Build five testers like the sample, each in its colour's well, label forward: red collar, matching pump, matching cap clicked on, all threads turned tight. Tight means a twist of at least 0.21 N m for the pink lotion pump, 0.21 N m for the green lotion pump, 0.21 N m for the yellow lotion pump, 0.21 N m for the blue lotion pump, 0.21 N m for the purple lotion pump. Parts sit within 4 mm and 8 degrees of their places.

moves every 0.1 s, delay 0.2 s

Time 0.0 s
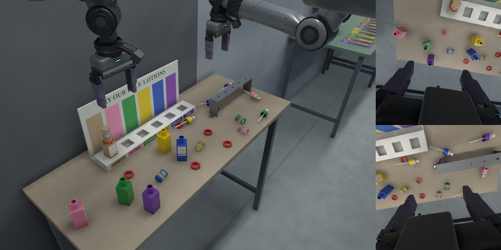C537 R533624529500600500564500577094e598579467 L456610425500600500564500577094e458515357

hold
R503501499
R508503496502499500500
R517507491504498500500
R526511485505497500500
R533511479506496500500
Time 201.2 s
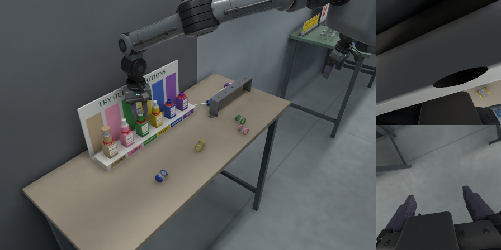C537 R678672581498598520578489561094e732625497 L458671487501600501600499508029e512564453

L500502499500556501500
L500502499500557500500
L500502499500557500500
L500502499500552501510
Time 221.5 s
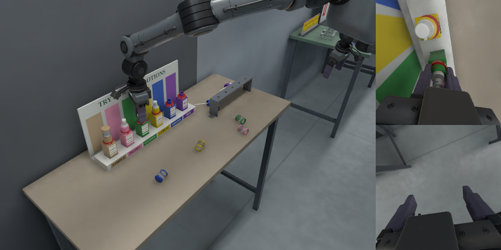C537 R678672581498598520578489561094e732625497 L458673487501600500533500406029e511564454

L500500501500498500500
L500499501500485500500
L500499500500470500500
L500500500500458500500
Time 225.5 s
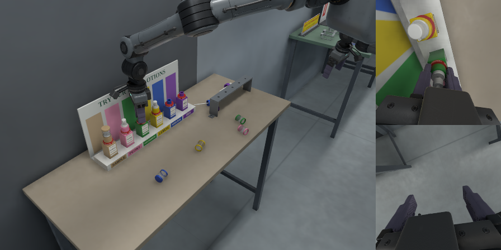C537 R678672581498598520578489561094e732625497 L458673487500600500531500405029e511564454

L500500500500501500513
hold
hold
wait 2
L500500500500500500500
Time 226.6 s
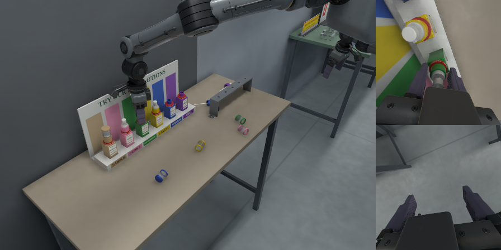C537 R678672581498598520578489561094e732625497 L458673487500600500529500404042e511563454

L508462508498500500500
L520472520497500500500
L533488531495500501500
L541498537493500501500
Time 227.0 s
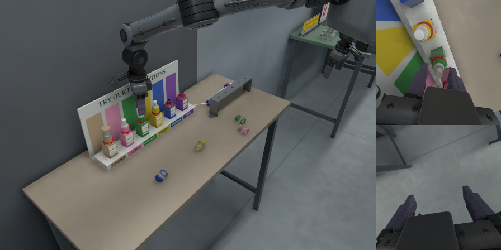C537 R678672581498598520578489561094e732625497 L461660489499600498529498404043e511555449

L541500538492499501500
L539500537492499501500e496518527
L538500537493499501500e497518530
L533500533494499500500e497512532
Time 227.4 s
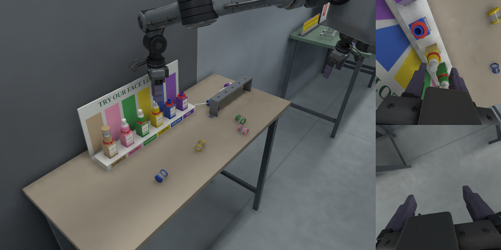C537 R678672581498598520578489561094e732625497 L478658505498599488530489405047e510561457

L529501526495499500500e496500532
L526500525496499500500e496492533
L530500529495499500500e498492539
L536500535494499500500e500491550
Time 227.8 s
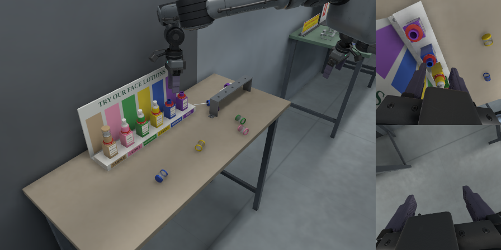C537 R678672581498598520578489561094e732625497 L492658518497598479532481407047e509562470

L539499537495499501500e503489553
L538499537495499501500e508492553
L539501537495499500500e513494554
L541504538496499499500e517493555
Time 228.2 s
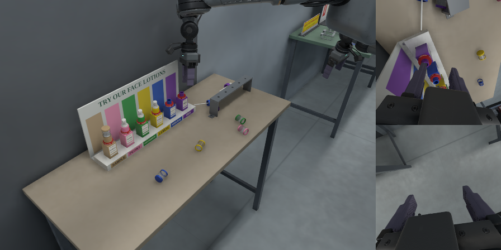C537 R678672581498598520578489561094e732625497 L508658534496596472533475409047e510558493

L539510537497499499500e522493555
L535517534498498500500e525497551
L525531523e523507538
L513544509e518519523
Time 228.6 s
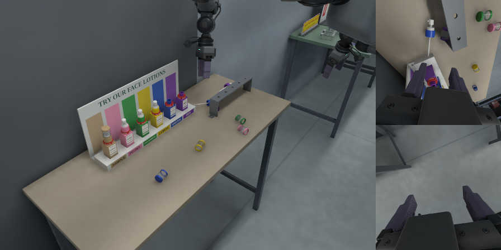C537 R678672581498598520578489561094e732625497 L525661550497594466535469411047e520556517

L505544498e512525510
L501537493e506525500
L500525494
L499515495501500500500
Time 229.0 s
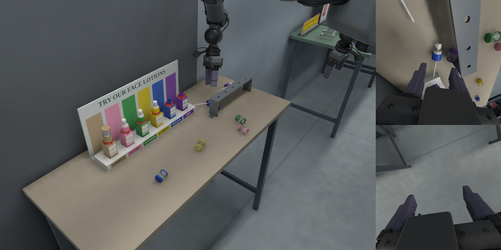C537 R678672581498598520578489561094e732625497 L530678553497594465536469412047e526565523

L499507498
hold
hold
hold
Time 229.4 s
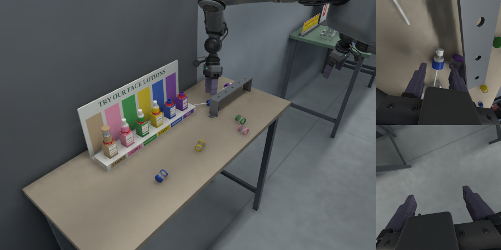C537 R678672581498598520578489561094e732625497 L530684552497594466536469412047e526568523

L500507497
L499514495
L499519493
L500520493500500500474
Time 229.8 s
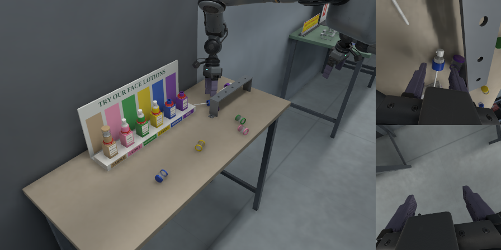C537 R678672581498598520578489561094e732625497 L530687551497594466536469412047e527570522

L500516494
L500510496
L500505499
hold
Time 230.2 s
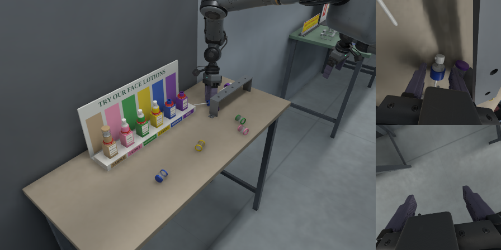C537 R678672581498598520578489561094e732625497 L530694548497594466536469412039e528574522

hold
L500500501500500500490
L500500500500500499490
hold
hold
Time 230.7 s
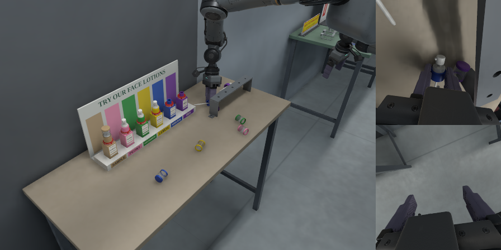C537 R678672581498598520578489561094e732625497 L530694548497594466536469412029e528575522

hold
L501493502
L500484503501500501500
L498472504506500502500
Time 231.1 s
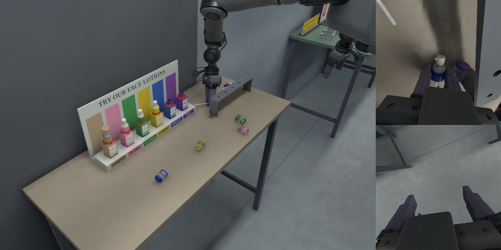C537 R678672581498598520578489561094e732625497 L530694548498594466535469412029e528574522

L496462503512500504500
L493459502521497507500e465465449
L492462502529492508500e466469433
L490466498532485507500
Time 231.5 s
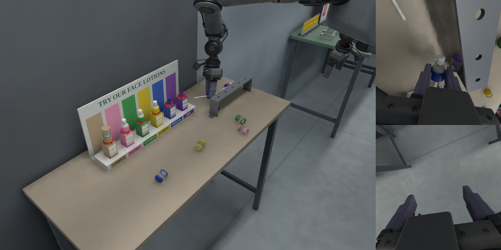C537 R678672581498598520578489561094e732625497 L529681550493598480537483409029e516562508

L486471494532481506500
L482476491533479503500
L480480488533479500500
L478483486532481498500
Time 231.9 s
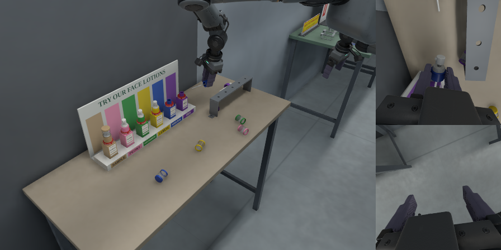C537 R678672581498598520578489561094e732625497 L523666549482595524557530423029e508556472

L477485486531483497500
L477487485532484495500
L477487485533486493500
L475487483534487492500
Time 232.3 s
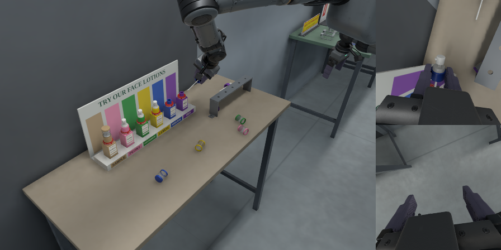C537 R678672581498598520578489561094e732625497 L514659543473577558576554464029e513554445

L475487482536489491500
L475487481537491489500
L476488480536493487500e497530522
L476488478533495485500
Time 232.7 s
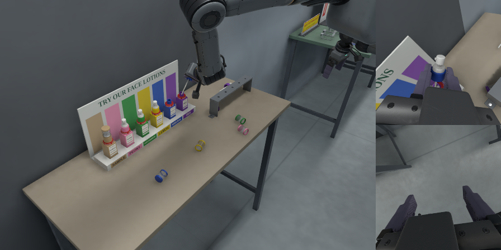C537 R678672581498598520578489561094e732625497 L503652535467543584586549509029e513558446

L473488472530496479500
L474490472522498479500e505518498
L475494475511499485500e505507489
L481500481504499492500e503503492
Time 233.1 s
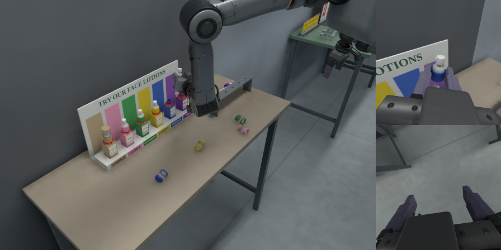C537 R678672581498598520578489561094e732625497 L491646525466511594594515532029e514568449

L489505491e502506498
L496507498501500499500
hold
hold
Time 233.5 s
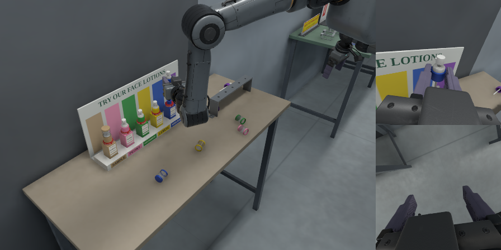C537 R678672581498598520578489561094e732625497 L484647518466508594594503533029e515570447

hold
L500504499499500500500
L501509499
L501516500e505514500
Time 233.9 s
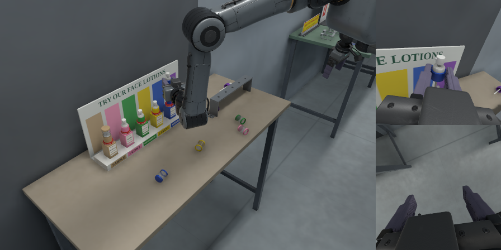C537 R678672581498598520578489561094e732625497 L484647518467508594594502533029e515571447

L500521501
L500523500
L500522501e510522500
L500517500
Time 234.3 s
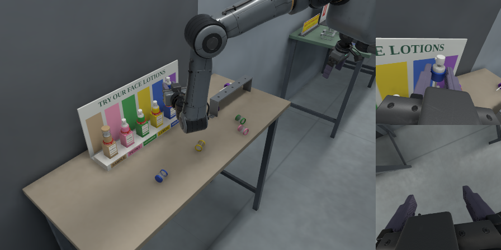C537 R678672581498598520578489561094e732625497 L484655518467508594594502533029e518579449

L501512498
hold
hold
hold
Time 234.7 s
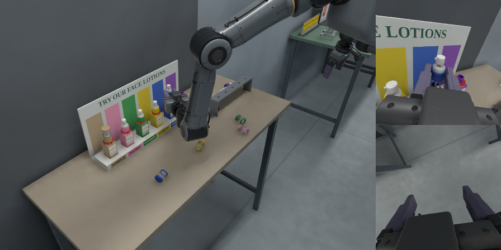C537 R678672581498598520578489561094e732625497 L484662517467508594594502533029e520585448

hold
L500504501
L499508500
L500510500e507510497
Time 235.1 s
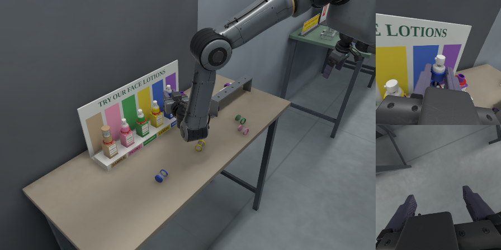C537 R678672581498598520578489561094e732625497 L484662518467508594594503533029e521586449

L500510500
L500509499
L500505500
hold
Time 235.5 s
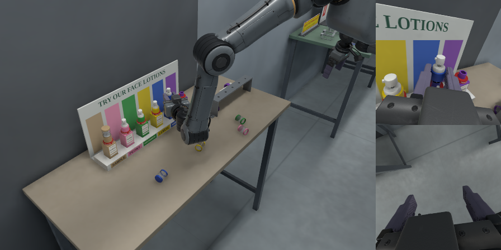C537 R678672581498598520578489561094e732625497 L484666518467508594594502533029e523590448

hold
hold
L499502500
L499504500e504504497
L500504500e504503496
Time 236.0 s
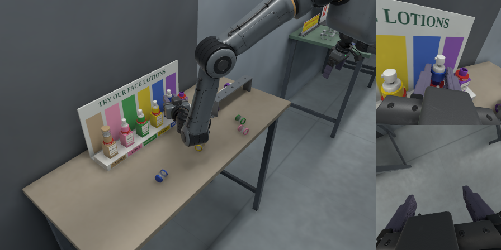C537 R678672581498598520578489561094e732625497 L484667518467508594594503533029e524591449

hold
hold
hold
L501500499
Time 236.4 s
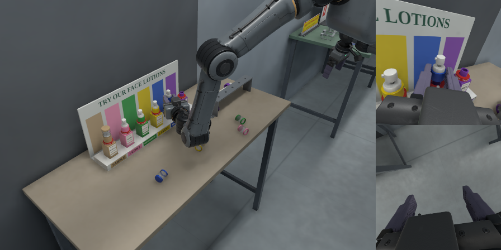C537 R678672581498598520578489561094e732625497 L484667518467507594594502533029e525592448

L501496499
L500490500e495485492
L500485501e495483490
L500488500e496487493
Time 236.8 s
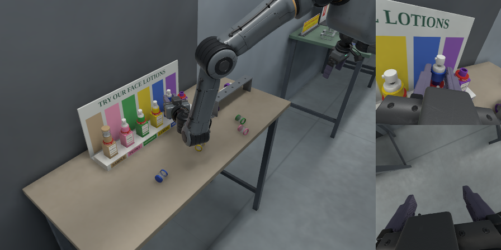C537 R678672581498598520578489561094e732625497 L484665518466509594594502534029e523589446

L500494500e498493496
hold
hold
L500499500
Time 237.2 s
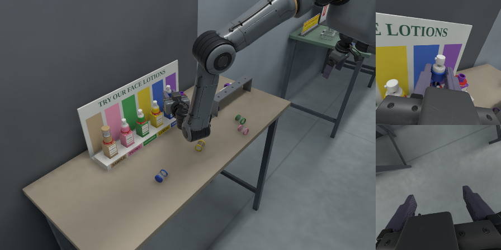C537 R678672581498598520578489561094e732625497 L484662518467509594594503533029e522585444

hold
L500501500
L500504500
L500507501
L500510501e507510498
L500510500e508510497
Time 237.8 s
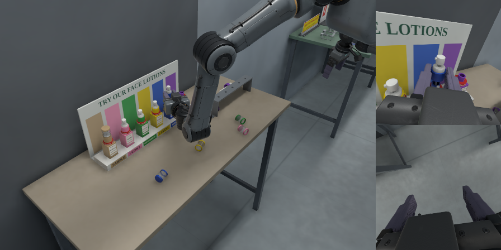C537 R678672581498598520578489561094e732625497 L484663518467508594594502533029e523587444

L500508499e506507498
L500505500e504504499
hold
L500501500
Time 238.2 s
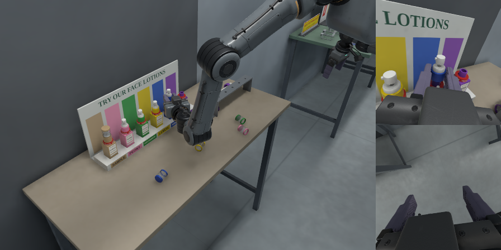C537 R678672581498598520578489561094e732625497 L484667518467508594594503533029e526591443

hold
hold
L500502500
L500504500
hold
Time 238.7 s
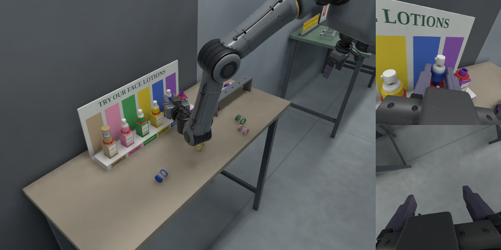C537 R678672581498598520578489561094e732625497 L484667518467508594594503533029e526592443

L500501500
hold
hold
L500501500
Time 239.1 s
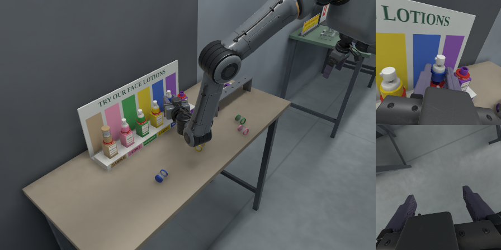C537 R678672581498598520578489561094e732625497 L484668518467508594594502533029e527592443

L500501500499500500513
hold
L499500500500500500500
hold
hold
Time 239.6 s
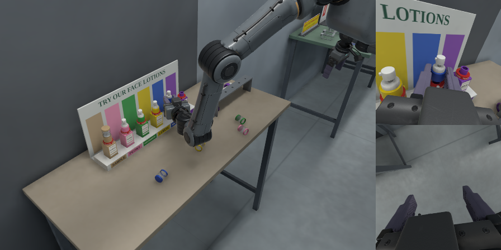C537 R678672581498598520578489561094e732625497 L484668518467509594594503533031e527592443

hold
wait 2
L501498499498500497500
L500497498494499492500
L498498499487498484500
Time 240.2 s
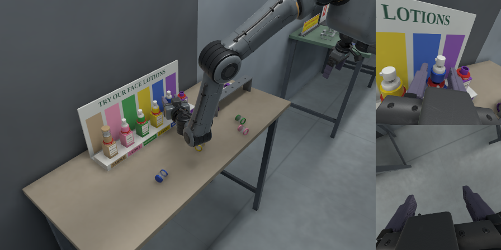C537 R678672581498598520578489561094e732625497 L484668518467509594594502533042e526591443

L499501501481496476500
L499503502478493472500
L501504502476491472500
L501504501475489473500
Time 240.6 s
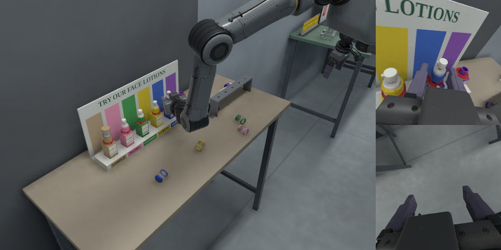C537 R678672581498598520578489561094e732625497 L483668518469539587590484540042e516566442

L501503499475487474500
L501503498475486477500
L501502498475485480500
L500502498476484482500
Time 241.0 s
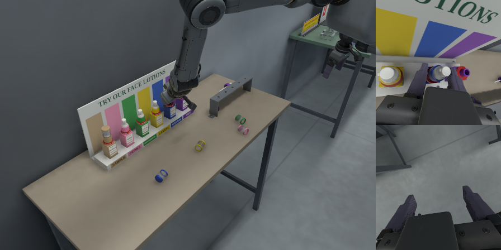C537 R678672581498598520578489561094e732625497 L484670518478577560571470564042e513549443

L500501498476484484500
L500501498477484486500
L500501500478485488500
L501502501481487490495
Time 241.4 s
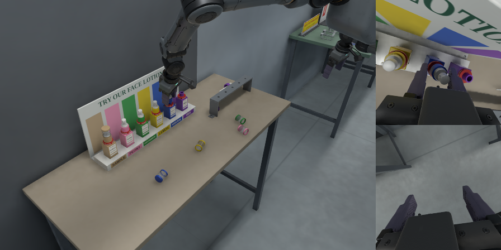C537 R678672581498598520578489561094e732625497 L484670517490596525546482587042e512557447

L502503502488492494500
L502505501493496497475
hold
hold
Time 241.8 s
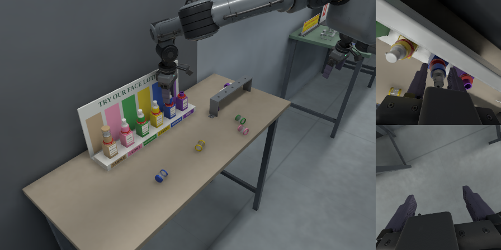C537 R678672581498598520578489561094e732625497 L484670517499600502530499595035e512569457

hold
hold
hold
L500503500500514500500
L500503500500529500500
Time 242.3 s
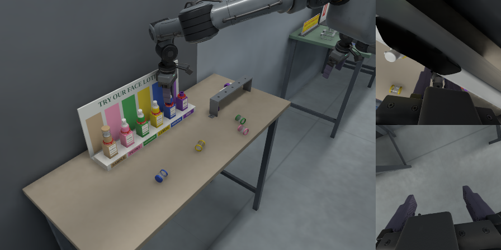C537 R678672581498598520578489561094e732625497 L484670517500600500530500596029e512570458

L501503500500540500500
L501503500500547500500
L500503500500550499500
L500503500500551499500
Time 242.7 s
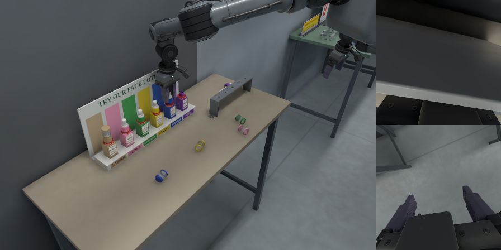C537 R678672581498598520578489561094e732625497 L484670517500600500576500565029e512569458

L501503500500551500500
L501503500500551500500
L500503500500551500500
L500503499500552500500
